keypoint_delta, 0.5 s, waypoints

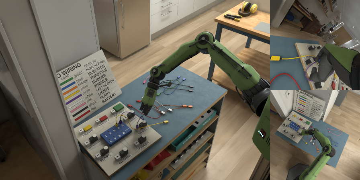R 16 985 939, -30 95 -8, -24 -16 -96, 11, tips 17 27 106, 18 62 107, 6 43 73, -10 40 65. Base. Camera 1941, -3 66 75, 100 4 0

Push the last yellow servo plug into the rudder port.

R525510494538507491555512498t500504501i500501501m500501501r500500500
